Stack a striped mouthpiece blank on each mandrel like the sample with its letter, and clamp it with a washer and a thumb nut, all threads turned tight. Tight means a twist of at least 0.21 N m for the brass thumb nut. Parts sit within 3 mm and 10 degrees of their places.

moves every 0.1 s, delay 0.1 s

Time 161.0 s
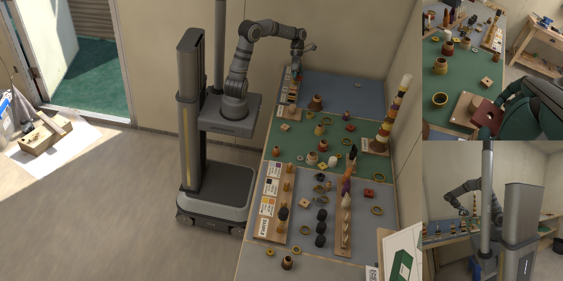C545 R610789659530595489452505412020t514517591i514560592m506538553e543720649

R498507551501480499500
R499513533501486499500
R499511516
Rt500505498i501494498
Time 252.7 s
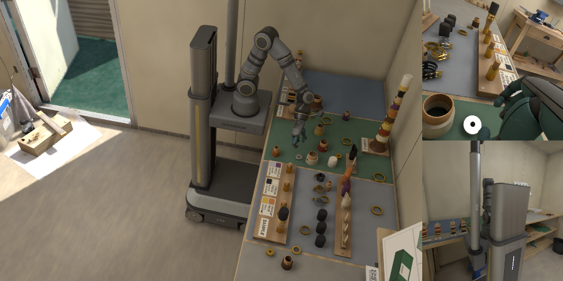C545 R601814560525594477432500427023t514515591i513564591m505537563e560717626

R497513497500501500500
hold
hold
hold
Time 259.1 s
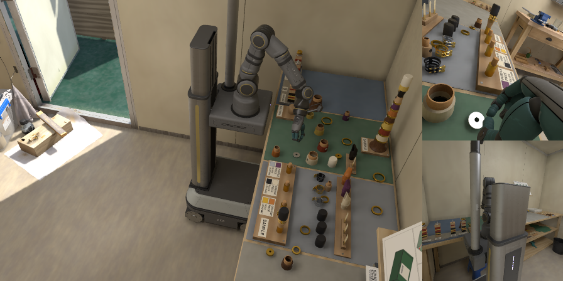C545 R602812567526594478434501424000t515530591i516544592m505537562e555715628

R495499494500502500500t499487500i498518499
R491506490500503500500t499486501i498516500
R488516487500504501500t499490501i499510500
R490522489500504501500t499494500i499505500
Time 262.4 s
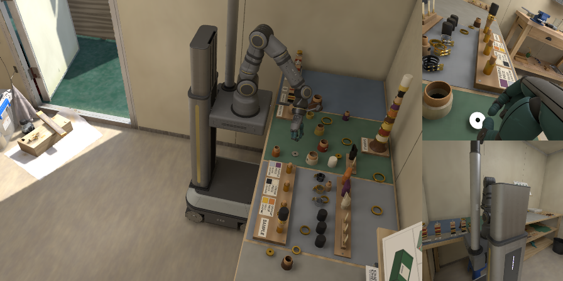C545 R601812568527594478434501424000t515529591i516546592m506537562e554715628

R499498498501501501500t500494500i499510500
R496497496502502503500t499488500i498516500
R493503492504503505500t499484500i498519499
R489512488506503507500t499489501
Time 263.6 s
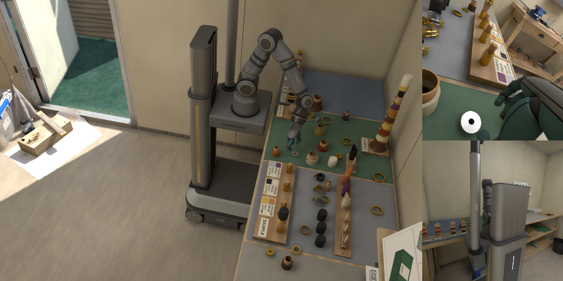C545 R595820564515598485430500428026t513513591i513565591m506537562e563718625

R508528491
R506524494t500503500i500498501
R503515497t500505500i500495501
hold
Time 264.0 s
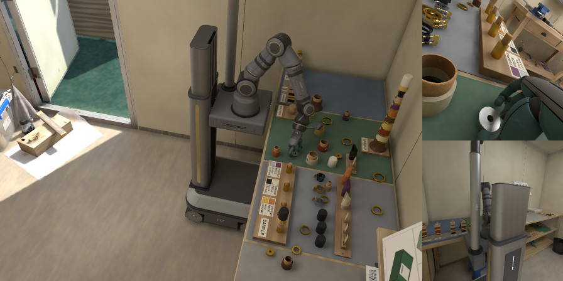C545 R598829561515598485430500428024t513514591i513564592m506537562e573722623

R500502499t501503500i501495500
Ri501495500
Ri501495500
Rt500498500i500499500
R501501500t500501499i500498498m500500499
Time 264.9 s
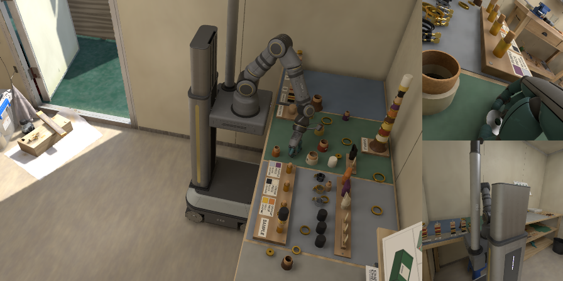C545 R598829561515598485430500428014t514520590i515555590m506537560e574722623

R502453523500497500500t500504500i500496500
R503454538501495499500t501501501i500499502m500500505
R503469532t501502501i500498502
R502486518500498500500t500503501i500497501
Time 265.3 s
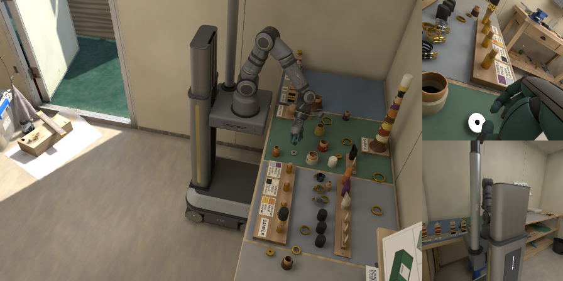C545 R599814568516598486433500426007t514525589i515551590m506537558e558716627

Rt500504500i500495500
Rt500504500i501495500
Rt500504500i500495500
Rt500503500i501496500
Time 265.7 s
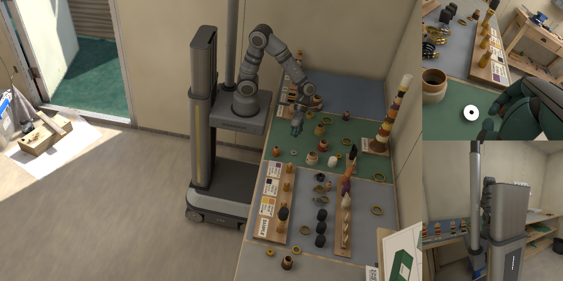C545 R599810573516598486434500425001t515528590i516546592m506537563e553715629

Rt500501500i500499500
R500498499499502499500t500495500i499510500
R499496499498506498500t499489501i498516500
R498496497496512496500t499484500i498519500
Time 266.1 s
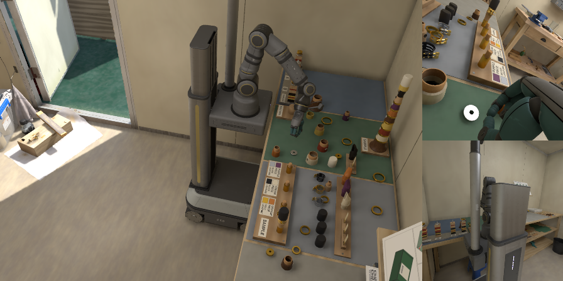C545 R599810573517598486433500425000t515529590i516546592m506537563e553715629

R497497495494517495500t499489500i498514500
R496501492492521494500t499492500
R494505490491523494500
R494512490491524494500t500498500
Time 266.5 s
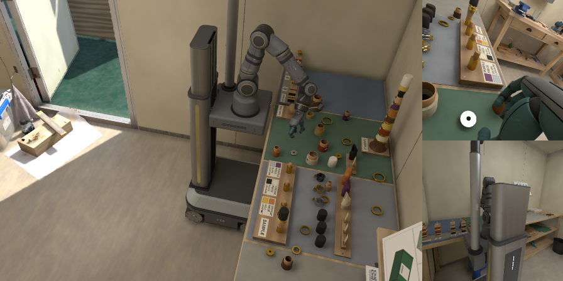C545 R598809571519595476420500439023t513515591i513565592m506537563e555715628

R494520491491523495500e534510500
R495525494492520497500e543514512
R498525496493515498500e546518524
R500517497495510498500e535516523
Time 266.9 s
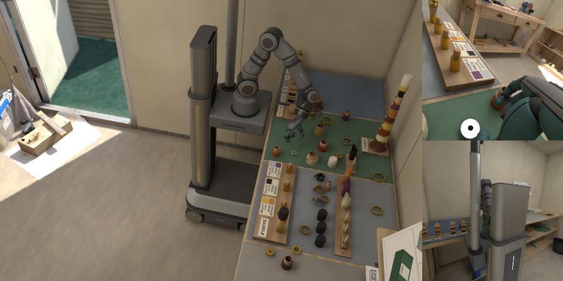C545 R596815568515591460406500465026t514513591i513566592m506537563e567719629

hold
hold
R500501499
hold
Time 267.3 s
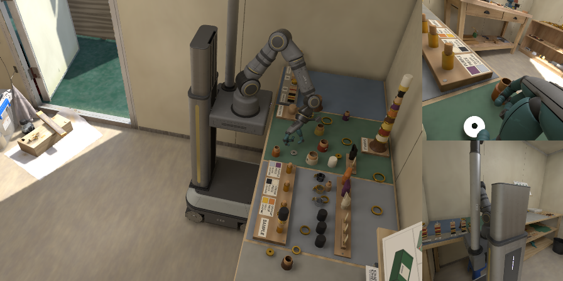C545 R596820567513588455404500474026t514513591i513566592m506537563e576723635

hold
R501507496
R502519490e524516507
R503526488e533524511
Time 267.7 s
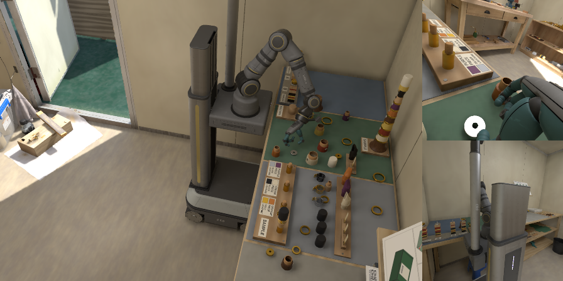C545 R596820566513588455404500473026t514513591i513566592m506537563e577723634

R503526490e531525511
R501518494e521518508
R500510496500499500500e512511506
hold
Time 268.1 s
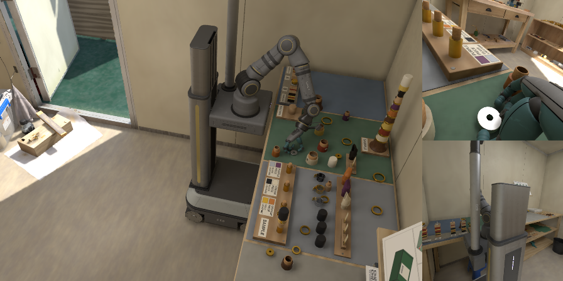C545 R597829563513588455404500473026t514513591i513566592m506537563e587731638

hold
R500501500500500500500i500499500
Rt500505500i500495500
hold
R501501499i501495500e503503504
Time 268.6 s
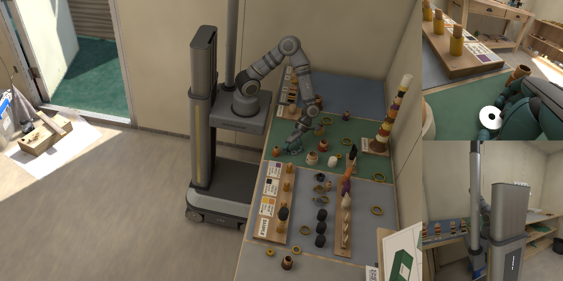C545 R596830562513588455404500473024t514514591i513564591m506537563e589732639

Ri501495500e503503504
Ri501495500
Rt500502500i500495500
Rt500499500i500499500m500500499
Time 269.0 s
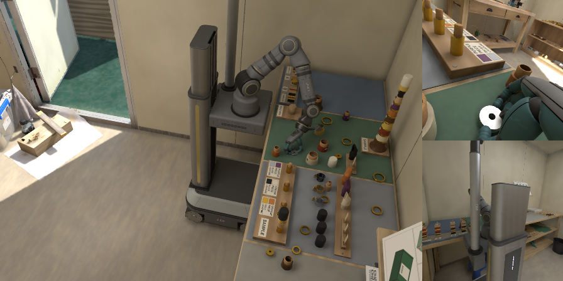C545 R597830562513588455404500473018t514518590i514558591m506537563e589733640

Rt500502500i500498499m500500498
Rt500503499i501497498m500500497
Rt500504499i501495498
Rt500504499i501495499m500500497
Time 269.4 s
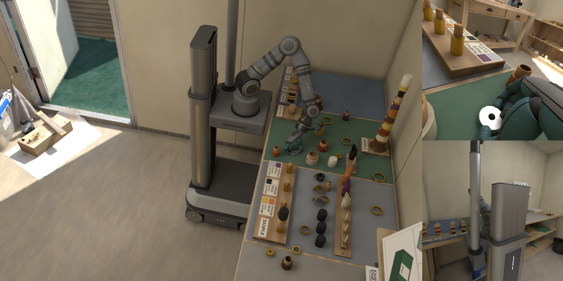C545 R597830562513588455404500473016t514518590i514557591m506537561e589733640

hold
Rm500500497
hold
hold
R499499500m500500498
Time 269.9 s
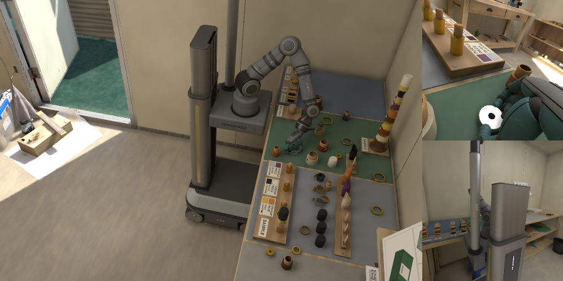C545 R597830562513588455404500473016t515519591i515557592m506537557e589733640

R499496500
R500493499t499502499m500500498
R500490499t499501499i500496498
R500486500t499500499i500496499m500500501
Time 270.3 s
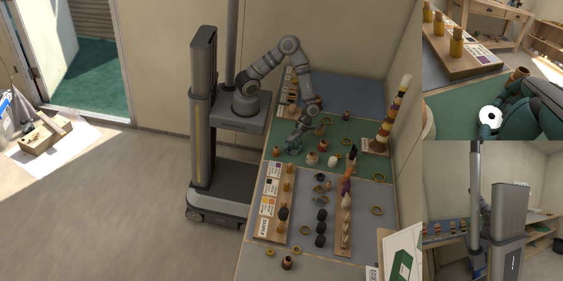C545 R597829562513588455404500473016t514520591i515558592m506537555e588732640

R500479501500498500500
R502462506499491500500m500500502
R502448512499485500500
R502451517500484499500
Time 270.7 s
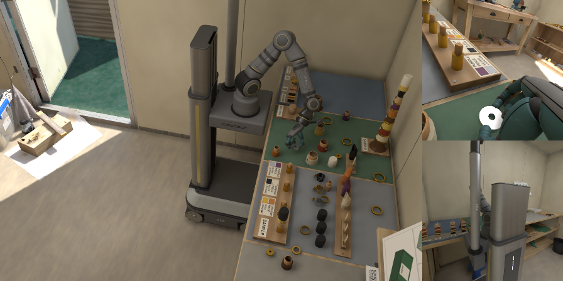C545 R597818564516588455406500467016t514519590i514557592m506537556e582727641

R501464519500486499500
R502475520500488500500t500503499i501496498
R502479520500488501500m500500499e439490443
R503476525500486500500t500504499i501495498m500500498e440499442
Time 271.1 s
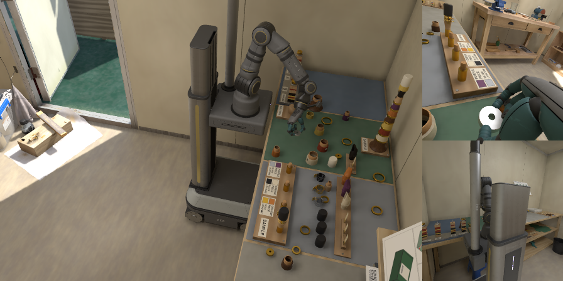C545 R598805571524588459413501450016t514519590i514557592m506537556e557715635

R506468538500481499500i501494498e437509448
R508462553499477498500m500500498e443515457
R508465563499474498500m500501498e458517465
R508471568499473499500e476513474
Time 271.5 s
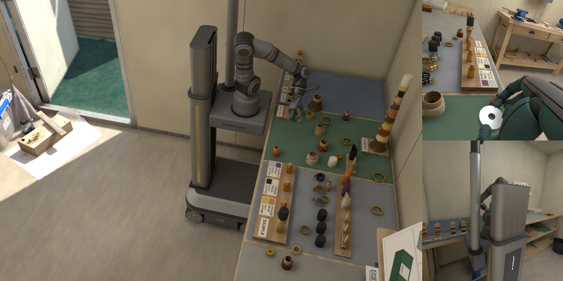C545 R600794587534588467428502431016t514519591i514557592m506537554e534717615

R509477571500473499500e492508483
R510482573501473499500e503503490
R509487574501473499500e512498498
R509491574501473499500e517495505
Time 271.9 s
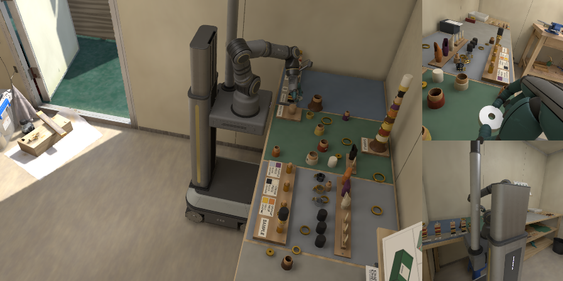C545 R604786613545587480456502410016t514519591i514557592m506538553e529721608

R509494575501473500500e520492511
R510497575502472500500e521491517
R510501575502471500500e520490522
R510505574502470499500e518491526
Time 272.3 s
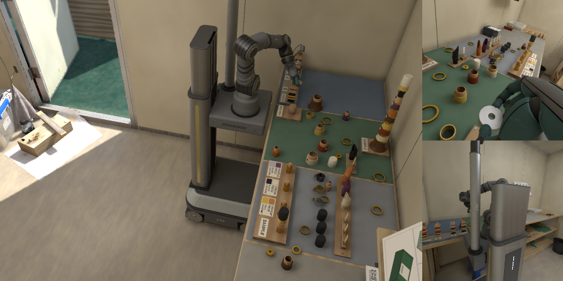C545 R608784641550587497488503401016t514519591i514557592m506538553e536718611

R509508571502470499500e515492527
R508512566502470499500e512494525
R507515556502470500500
R506517544502472500500
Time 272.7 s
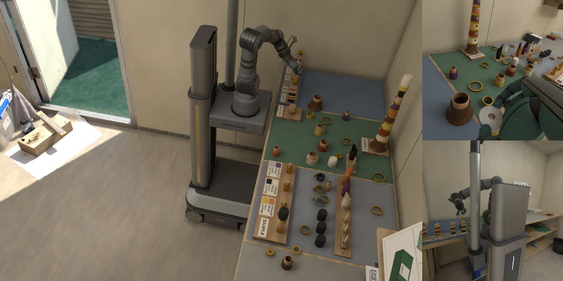C545 R611787666548586516525504403016t514519591i514557592m506538553e542715621

R504517528502477500500
R502514514502483500500
R501508505
Rt499501499i500495498
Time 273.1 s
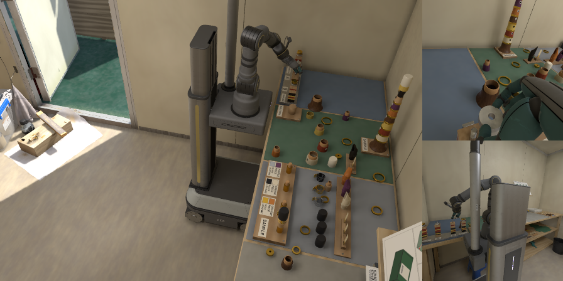C545 R612793677542586530550506413016t514519591i514557592m506538553e544715625

Rt499500499i500496499m500499501
Rm500499502
Rm500499503
R501500501
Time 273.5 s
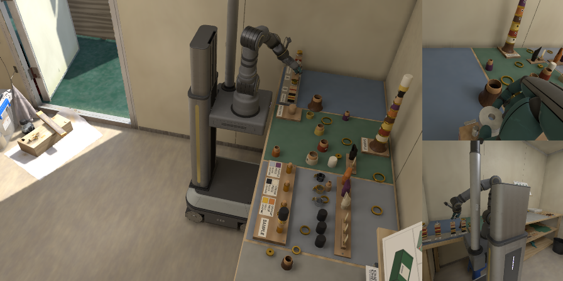C545 R612793677541586531551506414016t513519590i514557592m506537554e543715624

R502499505
R503500508
R503502509
R503504508500500499500
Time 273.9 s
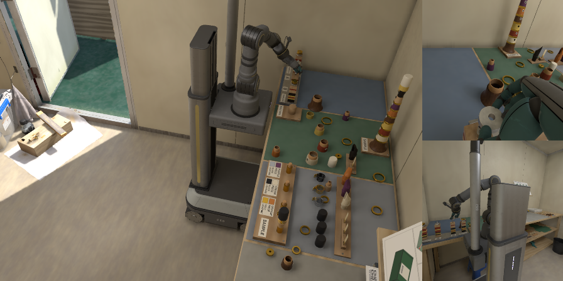C545 R613793679541586531551506414016t513518590i514557592m506537556e544715626

R502505505
R501506502
R500509500
R500511499
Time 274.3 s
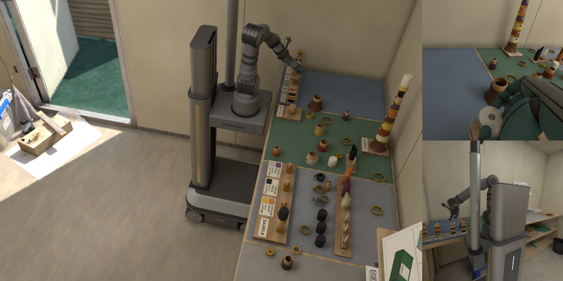C545 R613795681542585531551506414016t513518590i514557592m506537556e545714630

R500514498
R501514498
hold
hold
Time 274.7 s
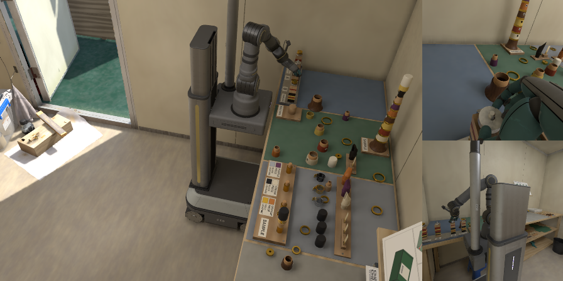C545 R613800681542585531551506414016t513518591i514557592m506537556e546714633

R500500498
hold
hold
R500501500495500501500i500498499m500500501
R501502500492500502500t500501500i500499500m500500501
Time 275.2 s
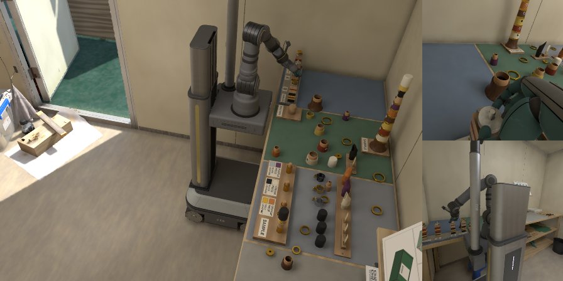C545 R613801681542585531551506414016t514518591i514557592m506537556e546714633

R501502500493500502500t500499500i500501500m500500499
Rt500498500i500502500m500500499
R500501499499500500500t499497500
Rt499497500i499503500
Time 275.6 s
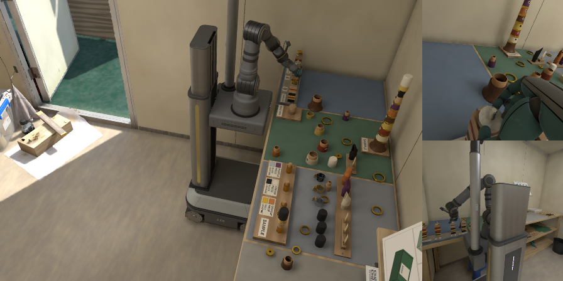C545 R613801681541588524551500414018t514517591i514558592m506537556e547714637

Rt499493500i498509500m500500502
R501501500t499493500i499510500m500500504
Rt498494500i499509500m500500505
Rt498495500
